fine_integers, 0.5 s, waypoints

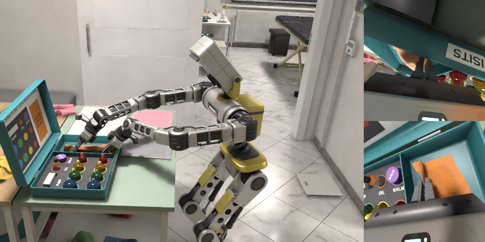R 747 -164 42, 62 -5 -78, -31 -93 -19, 5. L 611 -114 41, 56 -33 -76, 31 93 -17, 6. Base. Camera 799 1439 955, -31 -84 -43, -94 33 5
74719,-16376,4229,-28368,5627,-10041,517,61090,-11442,4106,3232,24505,-3540,626,0,0,0

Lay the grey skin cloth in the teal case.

74985,-15859,3973,-28309,5624,-10154,1517,61036,-10953,3849,3269,24528,-3440,2126,-1,5,1
